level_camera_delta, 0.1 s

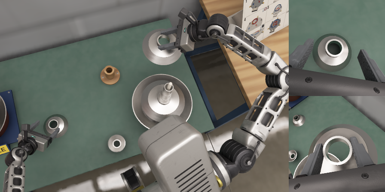R 114 820 472, -72 68 13, 18 0 98, 50. L -364 1120 201, 24 70 67, 94 0 -34, 85. Base. Camera 1937, 5 95 30, 100 -5 0

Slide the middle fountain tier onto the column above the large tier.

R506469457500496500490 L500500499 B500500500
